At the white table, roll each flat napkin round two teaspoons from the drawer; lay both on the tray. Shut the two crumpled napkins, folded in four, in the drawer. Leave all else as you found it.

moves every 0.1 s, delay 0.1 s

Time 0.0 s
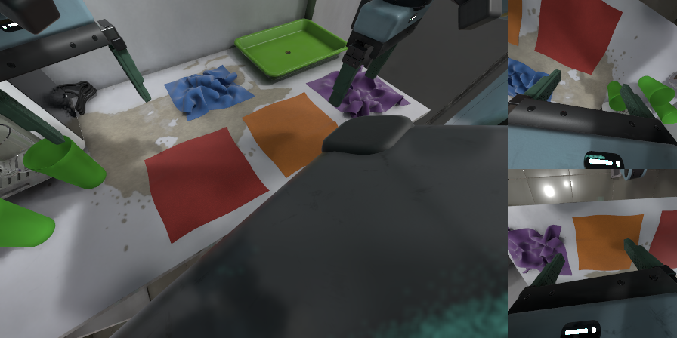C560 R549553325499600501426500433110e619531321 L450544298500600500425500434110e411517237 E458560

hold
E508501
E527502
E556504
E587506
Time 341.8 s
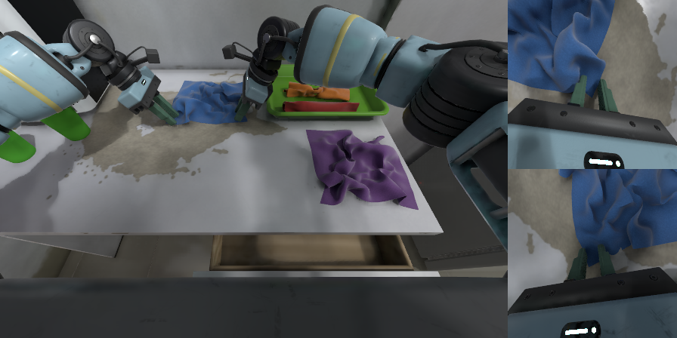C557 R490588354454589500499500600022e567533298 L446588350547588500500500400022e389548280 E500557

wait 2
R500501500 L500501500
R500502500 L500502500
R500503500 L500503500
R500503500 L500503500
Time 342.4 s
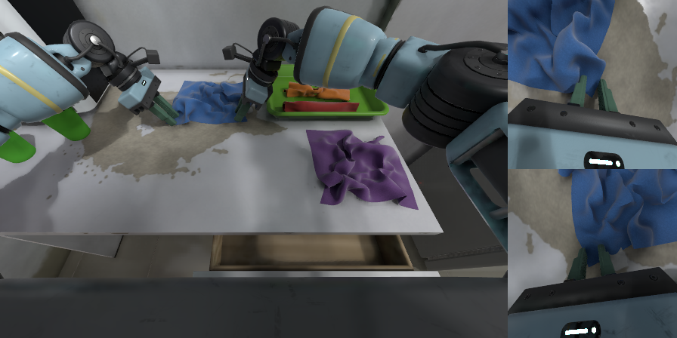C557 R490589355454589500499500600022e567533298 L446589350547588500500500400022e389548280 E500557

R500503500 L500504500
R500503500
R500504500500500500500 L500503500
R500504500500500500497 L500503500499500500497
R500503501500500500497
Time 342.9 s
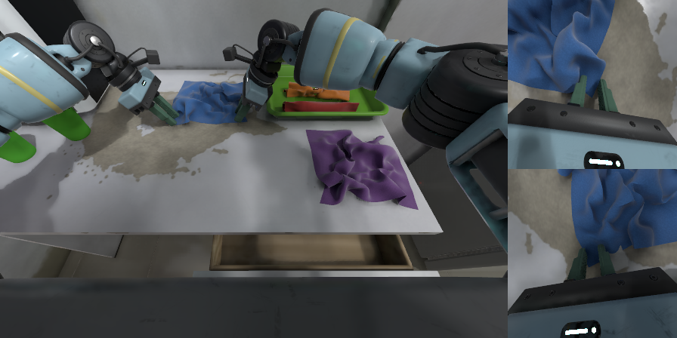C557 R490589355453588500500499600019e567534298 L446589350547588500500500400019e389548280 E500557

R500503502500500500497 L500503501500500500497
hold
R500503502499500499497 L500503501499500501497
hold
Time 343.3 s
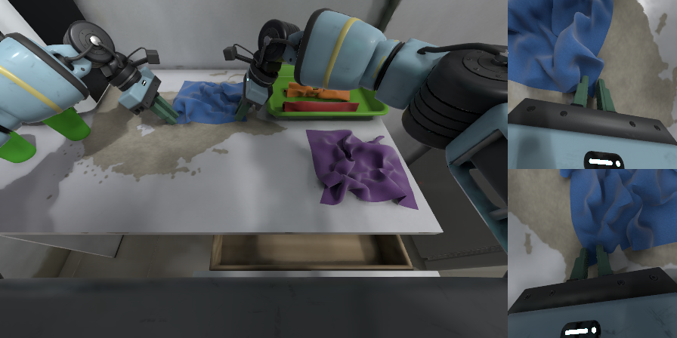C557 R490589355453588500500500600013e566534298 L446589351547588500500500400013e390548280 E500557

R500503502500500500497 L500504502500500500497
R500504503
R500503503500500500497 L500503501499500500497
hold
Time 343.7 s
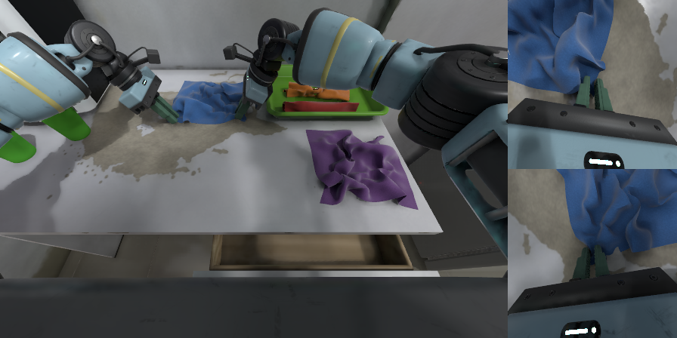C557 R490589356453588500500499600004e566534298 L446589351547588500500500400005e390548281 E500557

R500503500500500500497 L499503501500500501497
R500504500
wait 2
R500501499 L500501500
R500498497499500499506 L500498500499499500506
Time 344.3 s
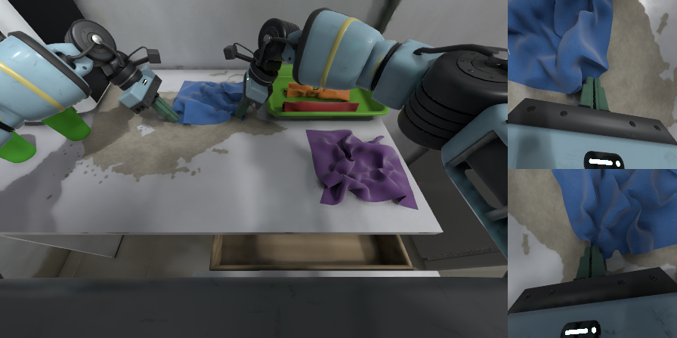C557 R490589356453588501500499600002e566534298 L446589351547589500500500400002e390548281 E500557

R501493496 L499492500
R501487494 L499486500
R502482492 L499480499
R502479490 L499477497500500499500
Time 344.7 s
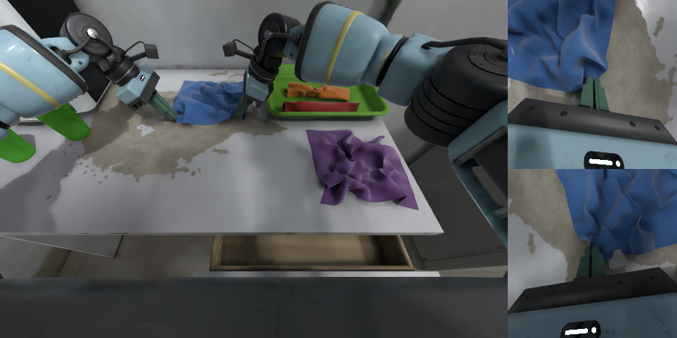C557 R490585354454589500500500600002e569531298 L446584351547589499501499400002e390545281 E500557

R502475489 L499474495
R502473488499499501500 L500471493500500498500
R503470487499499502500 L500470490
R504470487499500502500 L499470489500500498500
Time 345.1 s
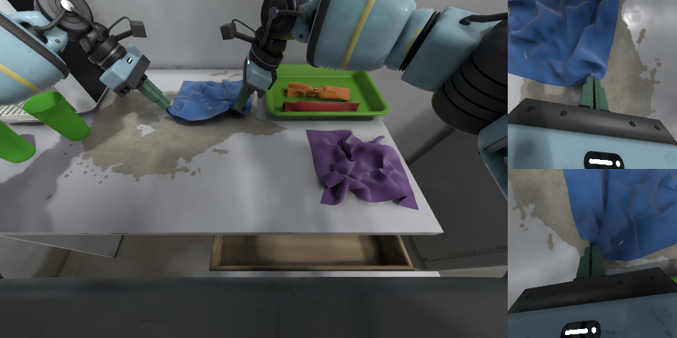C557 R492573349453588499499500600002e575524297 L445572348548588500501499400002e388541279 E500557

R504469488500500502500 L499469488500500498500
R503469488500500502500 L499469488500500498500
R504469488500500502500 L499469488500500498500
R504469488500500502500e509483495 L499470488499500498500
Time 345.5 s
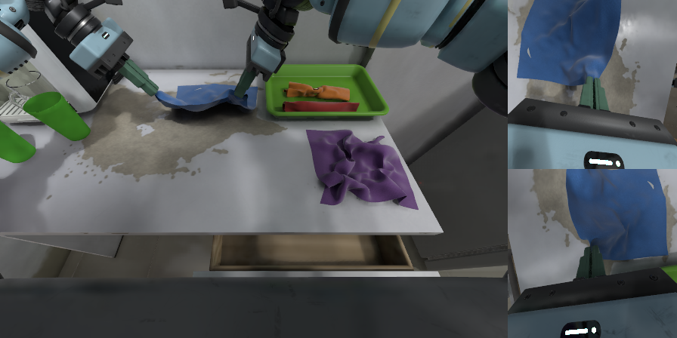C557 R493559343450587500499500600002e581517295 L445559343551586500501500400002e384537277 E500557

R503469488499500502500e508482494 L500469488499500498500
R502468488499500502500 L500469488500500498500
R502468488500500502500 L499469489500500498500
R501469488 L499470489500500498500
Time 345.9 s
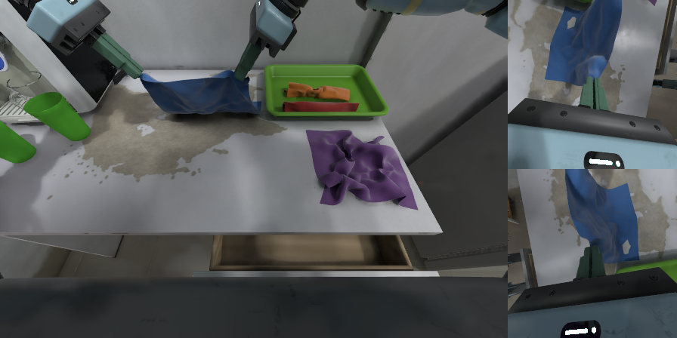C557 R494546338447585499500501600002e584510292 L444545338553585500501499400002e383532276 E500557

R500469489500500501500 L500469488
R500469489 L500469488500500499500
R501469489500500501500 L500469489
R500469488500499502500 L500469489500500498500e499484497
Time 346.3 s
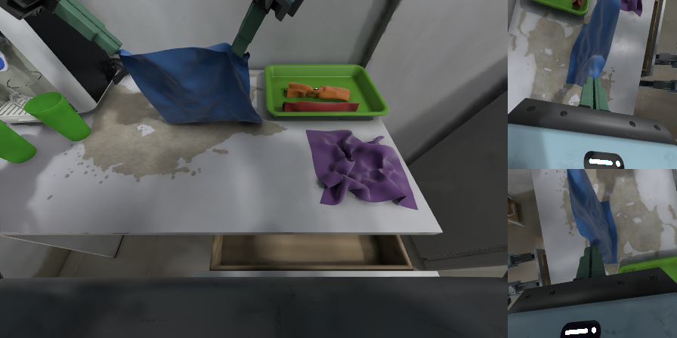C557 R495532333446584500500500600002e585504289 L444531332555584500501500400002e383526275 E500557

R500470489e500485493 L500470489
R500471489499500501500 L500471489500500499500
R500473490 L500474490500500499500
R500477491500500501500 L500477492
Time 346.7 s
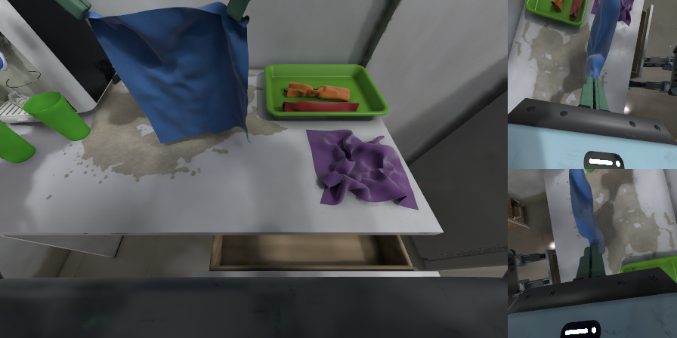C557 R495518328444583499499501600002e585498287 L444518327556583500501500400002e383520274 E500557

R500481493 L500481494499500499500
R500485495 L500485495
R500490497 L500490496
R500494498 L500494497
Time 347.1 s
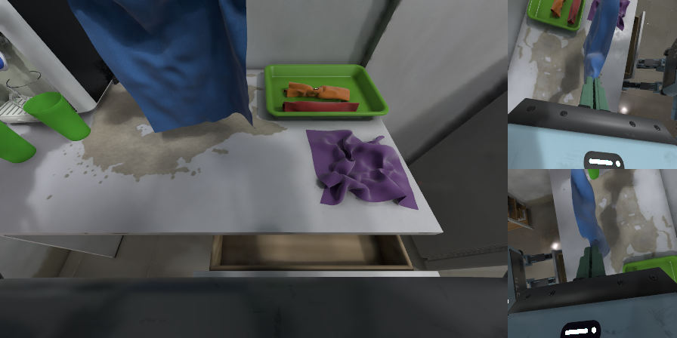C557 R495510325444583499499500600002e584495285 L444510324557582500501499400002e384516274 E500557

R500497498500500501500
L500499500
hold
hold
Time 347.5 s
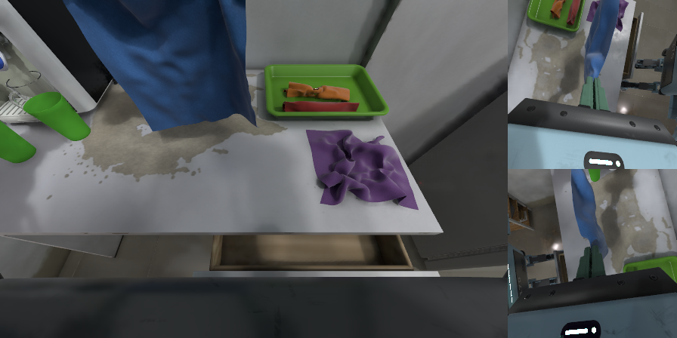C557 R495509324443582499499501600002e585495285 L444509324557582500501499400002e384516274 E500557

hold
hold
hold
hold
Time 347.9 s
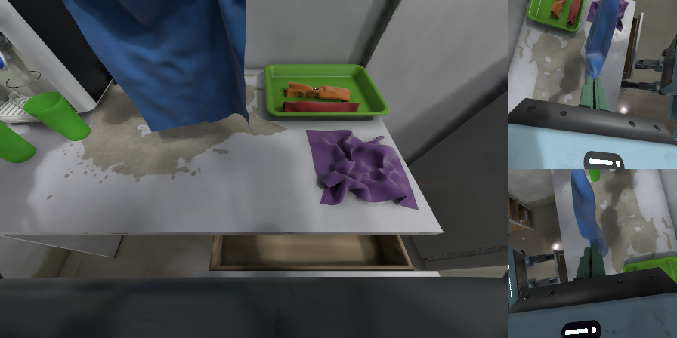C557 R495509324443582499499501600002e585495285 L444509324557582500501499400002e384516274 E500557

hold
hold
hold
hold
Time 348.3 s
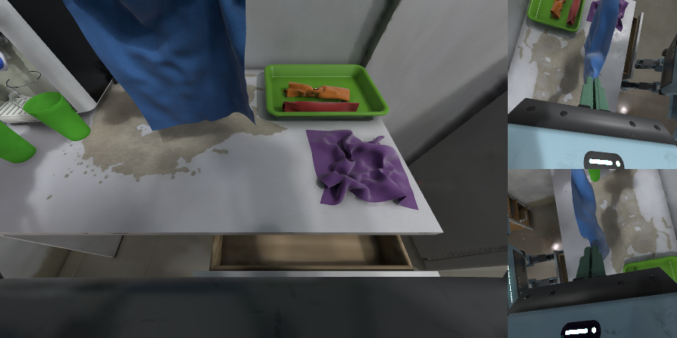C557 R495509324443582499499501600002e585495285 L444509324557582500501499400002e384516274 E500557

hold
hold
hold
hold
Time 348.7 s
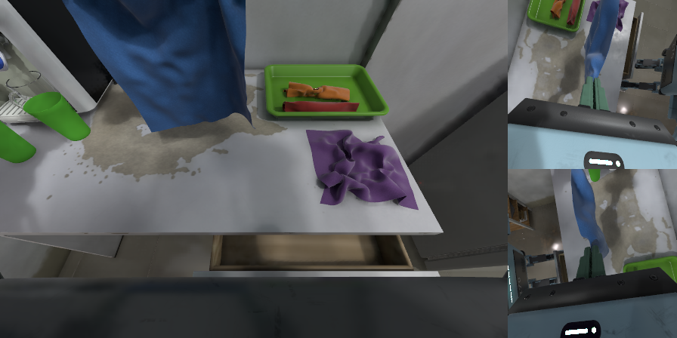C557 R495509324443582499499501600002e585495285 L444509324557582500501499400002e384516274 E500557

hold
hold
hold
R501501499 L500502498
R501503497 L500503496
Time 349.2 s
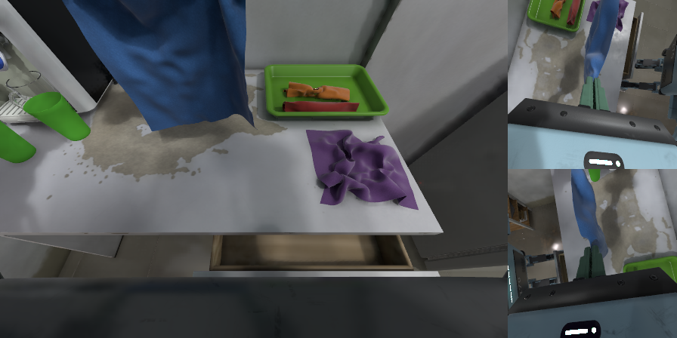C557 R495509324443582499499501600002e585495285 L444509324557582500501499400002e384516274 E500557

R502505494 L499505494501500499500
R502507491 L498507492
R502508490e509509502 L497508490
R503508489e510510502 L497509489
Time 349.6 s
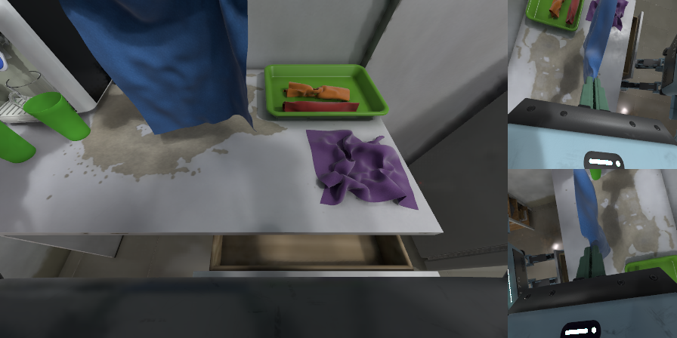C557 R496512321443582499499500600002e589497285 L444512321558582501501500400002e380519271 E500557

R504508490e510507500 L498509489500501500500
R503507491 L498507490
R502506493 L499505493
R502504495 L499504496
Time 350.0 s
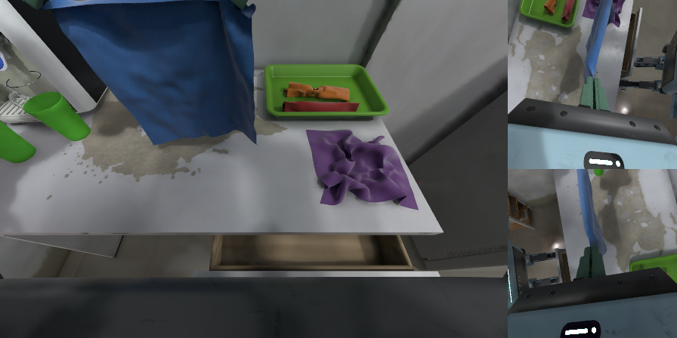C557 R497515317443582499499500600002e592499285 L443515316558582500500500400002e377521268 E500557

L499502498
hold
hold
R500500500
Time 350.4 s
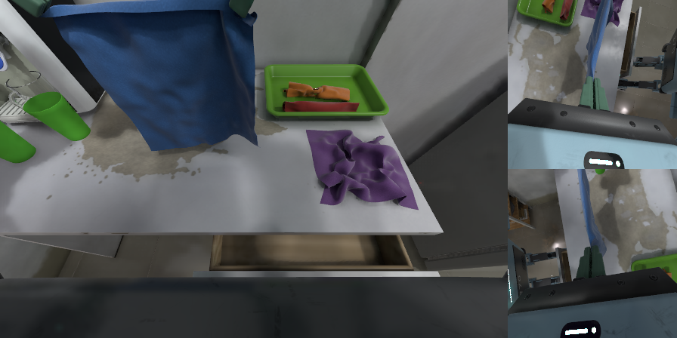C557 R497516316443582499499500600002e593499285 L443516315558582500500500400002e377522268 E500557

hold
hold
hold
hold
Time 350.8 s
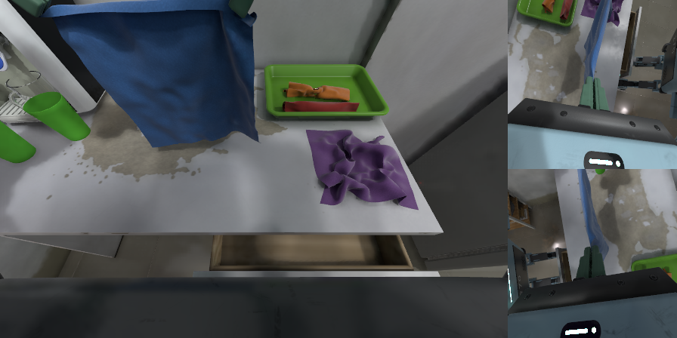C557 R497516316443582499499500600002e593499285 L443516315558582500500500400002e377522268 E500557

hold
hold
hold
hold
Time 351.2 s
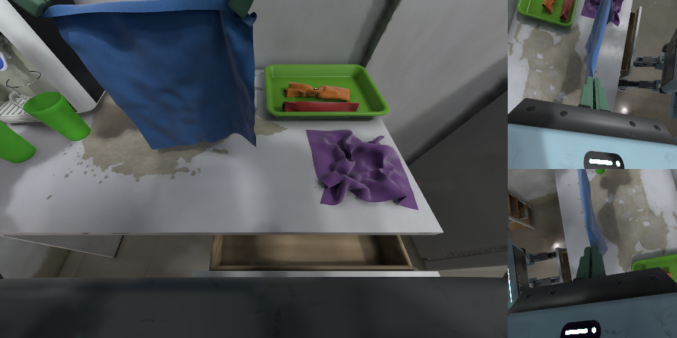C557 R497516316443582499499500600002e593499285 L443516315558582500500500400002e377522268 E500557

hold
hold
hold
hold
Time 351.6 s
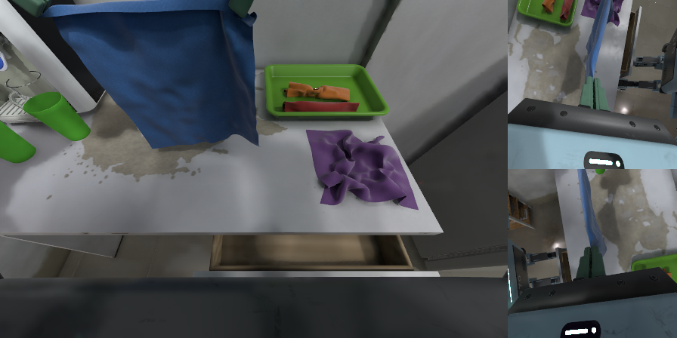C557 R497516316443582499499500600002e593499285 L443516315558582500500500400002e377522268 E500557

hold
hold
hold
hold
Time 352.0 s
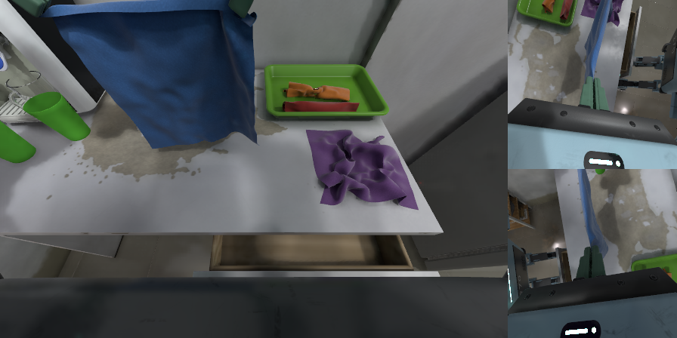C557 R497516316443582499499500600002e593499285 L443516315558582500500500400002e377522268 E500557

R500501499 L499502499
R500503499 L499504498
R500507498 L500506498
R500509496 L500508497
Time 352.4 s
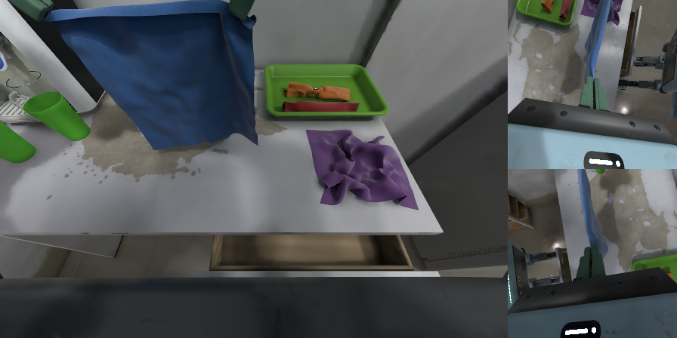C557 R497518315443582499499500600002e593500285 L443518315558582500500500400002e376523267 E500557

R500511495 L499511495
R500512494501500500500 L499513494500500501500
R500512492 L500513491
R501512489 L500512488
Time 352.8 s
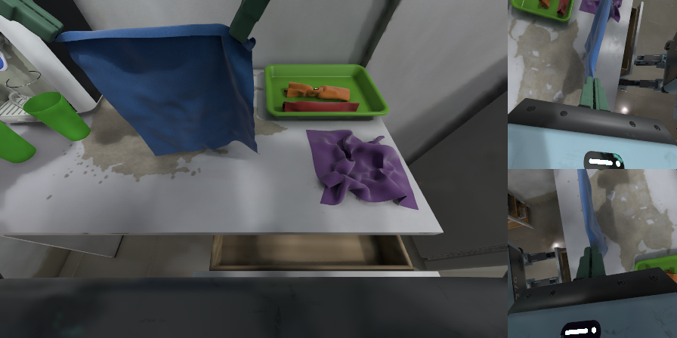C557 R497523312443582500499499600002e596502285 L442523312557582500500500400002e373526264 E500557

R500511487 L500510487
R500510486 L499509486
R501509486 L499509486
R501509485 L500509486
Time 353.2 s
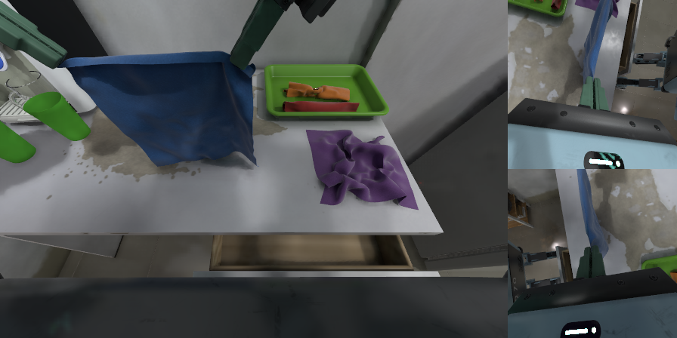C557 R497527307443582500499499600002e599503284 L442527306557582501501500400002e369528259 E500557

R500510485e507499496 L500510486
R500509486 L500510486
R500508486 L499509486
R501509486 L499508486
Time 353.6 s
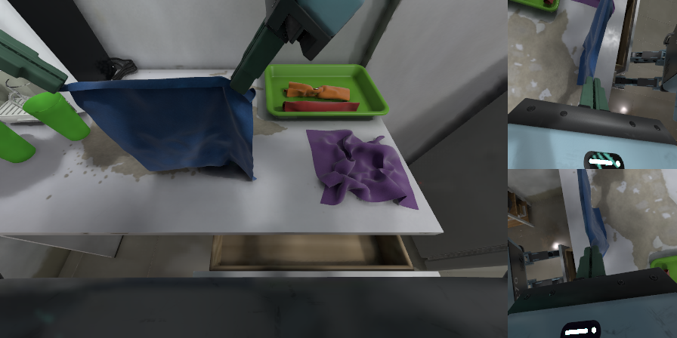C557 R497531300443582500499499600002e601503283 L442532300557582501501500400002e366530254 E500557

R501509486 L500508487
R501508487 L500508488
R500507489 L500507489
R500506491 L500506491
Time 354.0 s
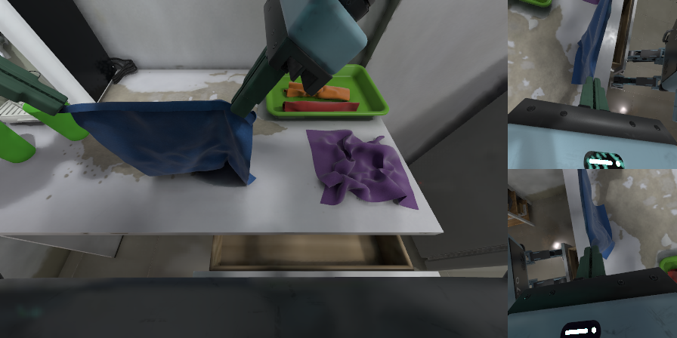C557 R497535294443582500499499600002e603504282 L443535294557582501501500400002e363531249 E500557

R500504494 L500504494
R500503496 L499503496
hold
L500500499
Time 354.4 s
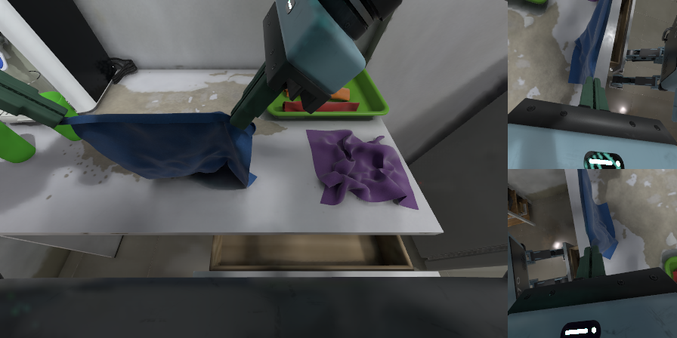C557 R497537292443582500499499600002e604504282 L442537292557582500501500400002e363532247 E500557

R501500500
hold
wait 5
R500501499 L500501499
R500502497 L500502497
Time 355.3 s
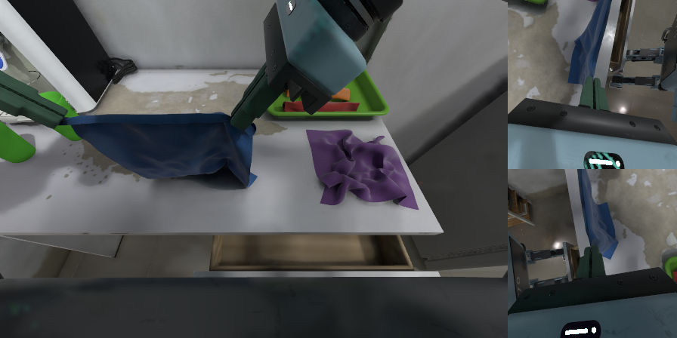C557 R497537292443582500499500600002e604504282 L443537292557582500500500400002e363532247 E500557

R500504494499500501500 L499504495
R500505492 L499506492499500500500
R501507491499501500500 L500507490
R501508489 L500508489499500500500
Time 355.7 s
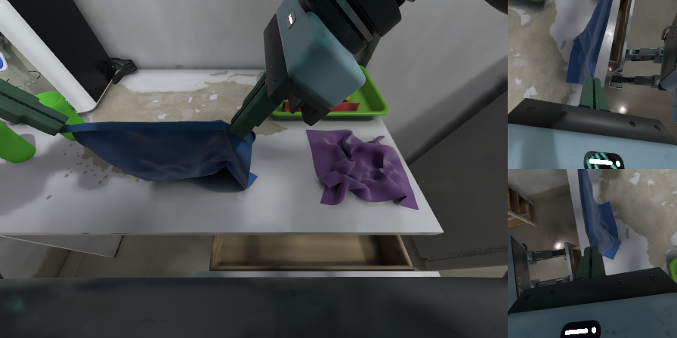C557 R497539290442582499500501600002e605505281 L443539289557582500500499400002e361532244 E500557

R500508487499500500500e502498498 L500509488
R500509486e502498498 L500510486499500500500
R500510486498500500500e502500499 L500510486498500500500
R501510487 L500510487
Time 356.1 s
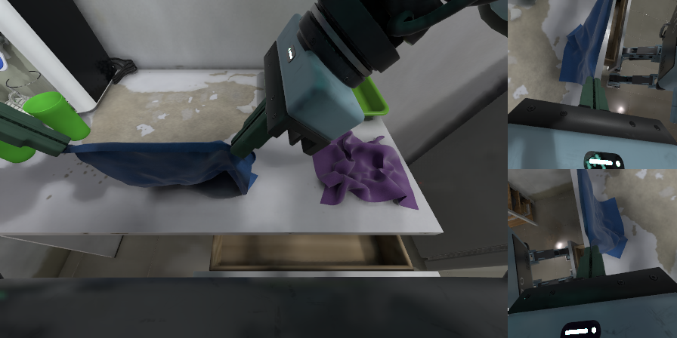C557 R497543284442582498500502600002e605504281 L443543284557582499501498400002e359533238 E500557

R500510487498500500500 L500510488498500500500
R500511487498499500500 L500511487498500500500
R500512488497500500500 L499512488497500500500
R500512489497500500500 L499512489497500500500
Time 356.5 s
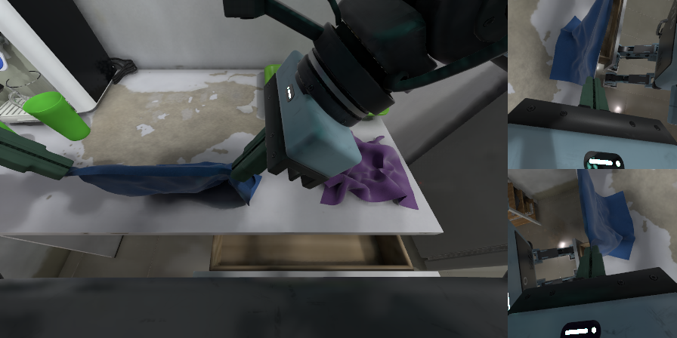C557 R497548278442582496500505600002e606506281 L443548278557582496501495400002e358533233 E500557

R501513489497500500500 L500513489497500500500
R501513489497500500500 L500513489497500500500
R500512489497500500500 L500512490497500500500
R500511490497500500500 L500511490497500500500
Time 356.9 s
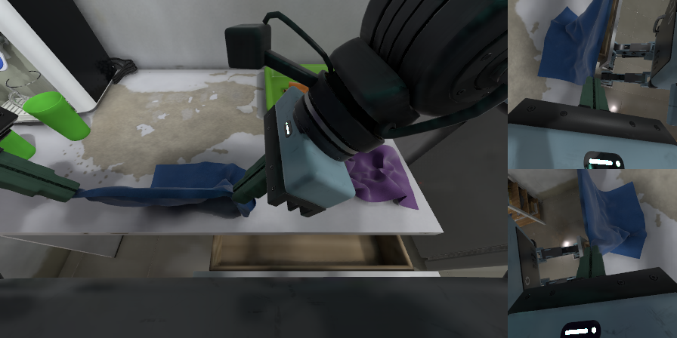C557 R497553273442581492500510600002e606508282 L443553273558581492501490400002e357533228 E500557

R500509491497500500500 L500509491497500500500
R500508493498500500500 L499507493498500500500
R500506495 L499506495
R500504497499500500500 L500504497499500500500
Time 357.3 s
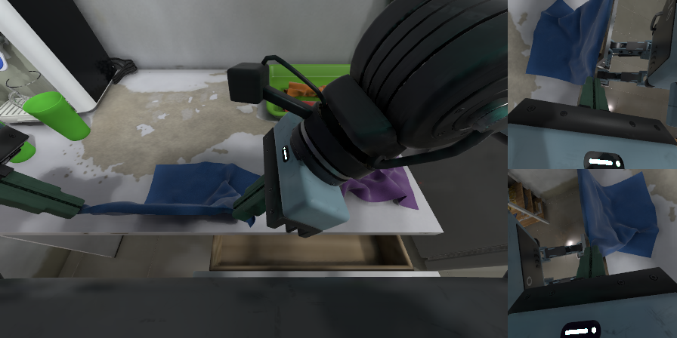C557 R497557270442581489500513599002e605509283 L443557270558581490501487401002e356533224 E500557

hold
hold
hold
hold
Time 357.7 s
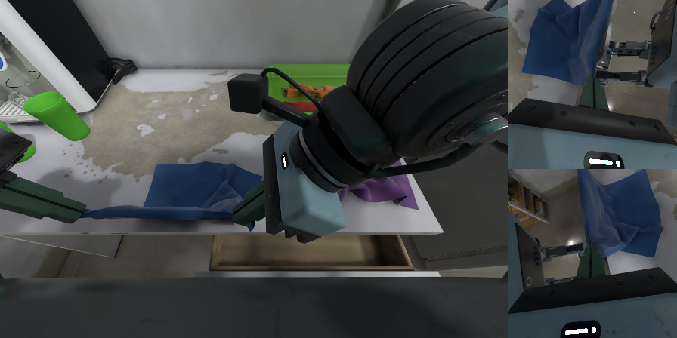C557 R497558269442581489500514599002e605510283 L443558269558581489501486401002e356533224 E500557

hold
R502500501 L501501501
R503500503499500500500 L502501503499500500500
R505501506498499500500 L504501506498500500500
R507502508498499500500e507505497 L506502509498500501500
R509502511497500499500 L508503511497501501500
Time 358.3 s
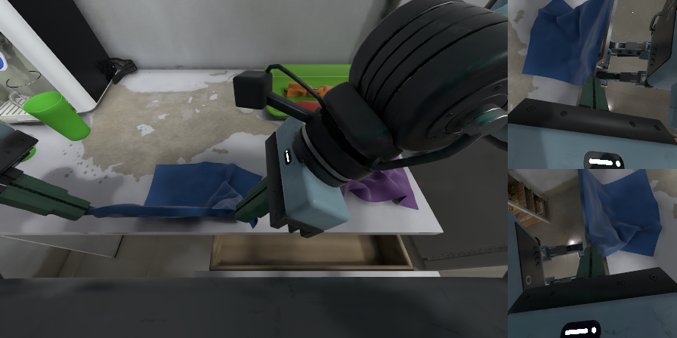C557 R498558271442581487499516599002e608512282 L444558271558581488501484401002e357535229 E500557

R509503513497500499500 L509503512497501500500e504502521
R507505514497500500500 L507505515497500500500
R506507516497500500500 L504507516497499500500
R504509516496500500500 L503509516496500499500
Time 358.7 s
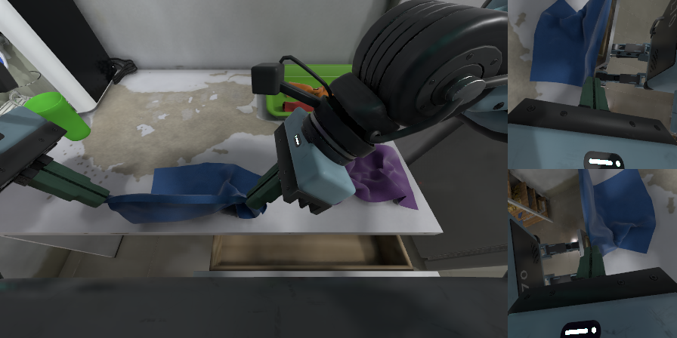C557 R502560277443580483499520598002e610517282 L448560277557580483500480402002e359537239 E500557

R503508517497500501500 L503509517497500499500
R503508517497500501500 L503509517497500500500
R503509516497501501500 L502509516497499500500
R503510516497501500500 L501509516497499500500
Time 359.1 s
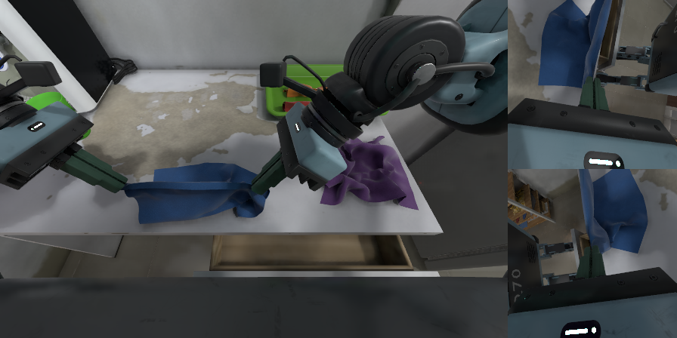C557 R503564285442578479499525597002e611522283 L449564285558579479500474403002e362539246 E500557

R502510516497500500500 L501510516497500499500
R501511515497500501500 L500512515498500499500
R500512515497501501500 L500512514498500499500
R500512514497501501500 L500512514497499499500
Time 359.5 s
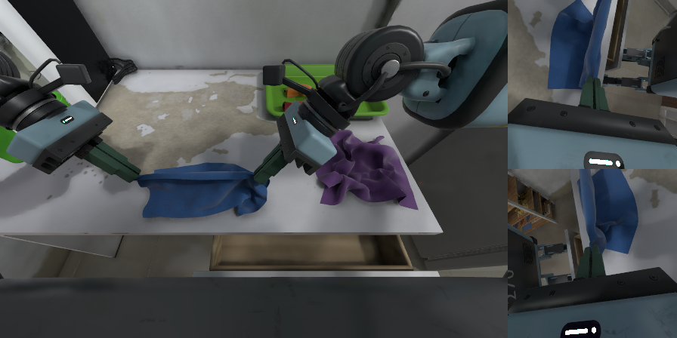C557 R504569291441577475499530595002e610527284 L449569291560577476500470405002e364542250 E500557

R500512515498500501500 L499512515
R500512515498500501500 L499512515498500500500
R500512515498500501500e496507503 L500512514497500500500
R501513515498501501500 L500513514497499499500
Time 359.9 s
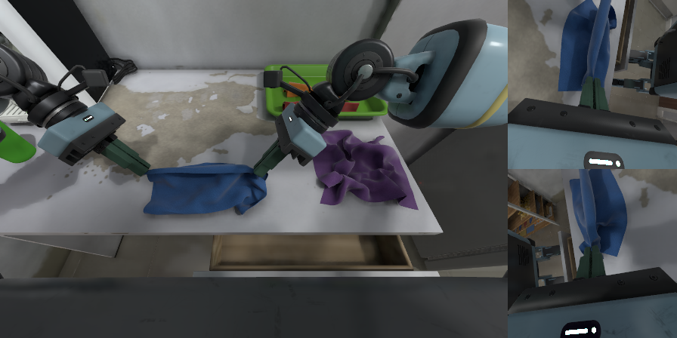C557 R504574298439575473499534594002e609532286 L449574298561575473500466406002e367545255 E500557

R501513514498501500500 L499513514
R500513513498500500500 L499513513499500500500
R500512512 L499512512e505502508
R500511510499500500500 L500511510499500500500e504501506
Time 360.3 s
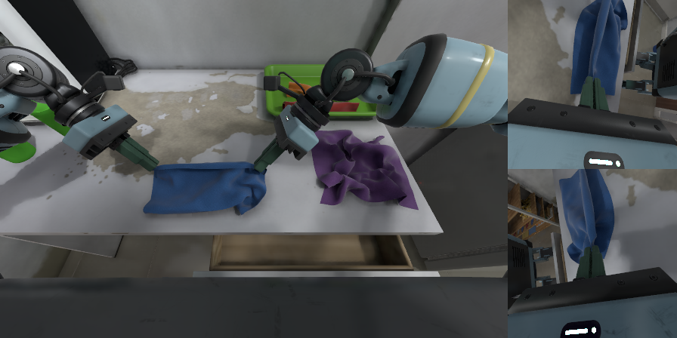C557 R504580304439573470499537593002e606536287 L449580304561574471500463407002e370548258 E500557

R501508508 L500508508
R501506506 L499507506
R500504504 L499504503
L500502502
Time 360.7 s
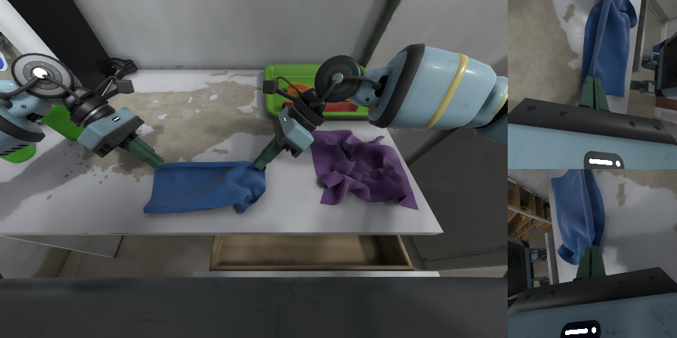C557 R504583307439573470499537593002e605538288 L449583307562573471500463407002e371549260 E500557

hold
hold
hold
R500497501 L499496500
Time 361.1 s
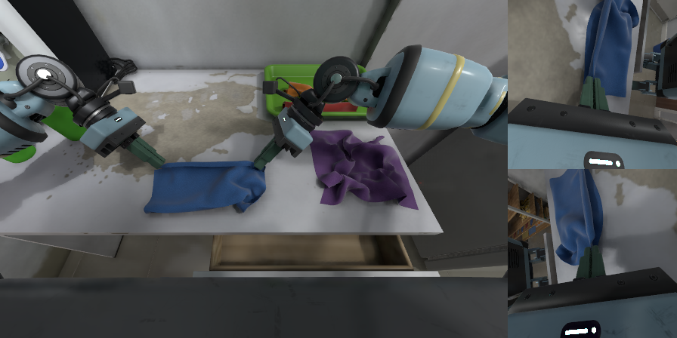C557 R504583308439573470499537593002e605538288 L449584308562573471500463407002e371549260 E500557

R500493502501500500500 L499492501501500501500
R499487503503500499500 L499487503503500501500
R499482504505500499500 L498482504504501501500
R499477505506500499500 L497477506505501502500
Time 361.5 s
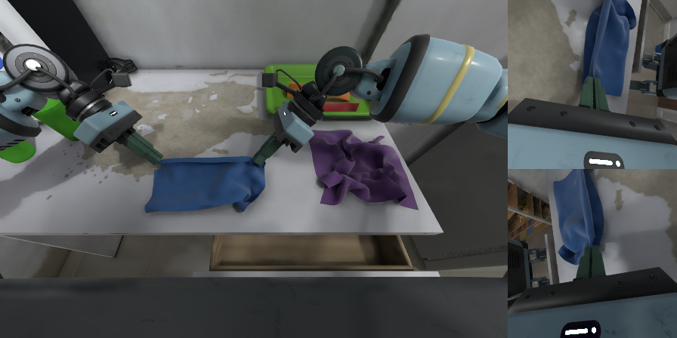C557 R503578309439575473500533594002e605535288 L449578309561575474500466406002e371547261 E500557

R499473507507499498500 L498473507507500502500
R498471510507499498500 L498471509507500502500
R498471514506500499500e494478501 L497470513507501501500
R499472517506500499500e494481501 L498471517506501501500
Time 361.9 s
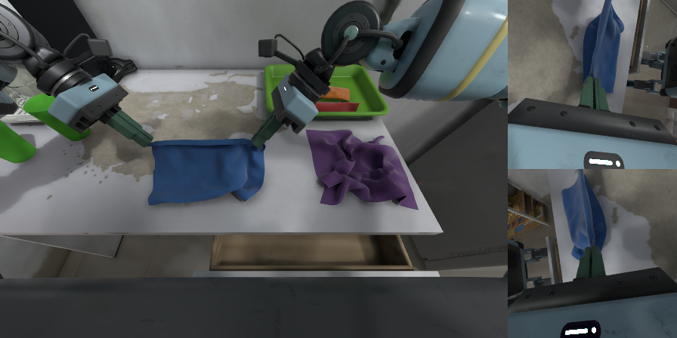C557 R503566313441579481500523597002e603526288 L448566313559579481500477403002e372542263 E500557

R498473520506500499500e492486502 L499473520506500501500
R498473521506500499500e491487502 L499474521506500501500
R499473521507500500500e492484501 L498473521506500501500
R499474521507500500500 L498474521506500500500
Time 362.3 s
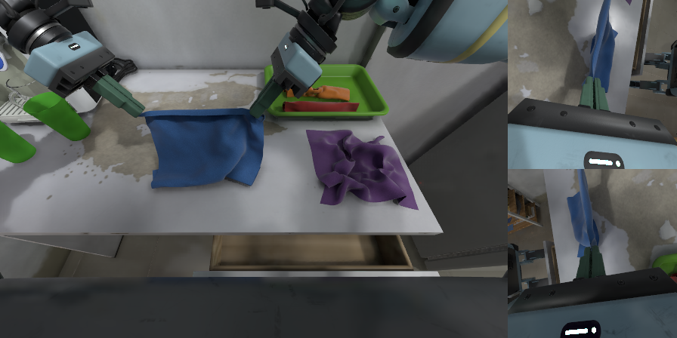C557 R502554322442581488499514599002e599519289 L447554322558581488500486401002e376537268 E500557

R499474522506500500500 L498474521506500500500
R498473522506500499500 L498473522507500501500
R499473522506500499500 L498473522507500501500e512483512
R499474522507500500500 L499474522506500501500e512483510
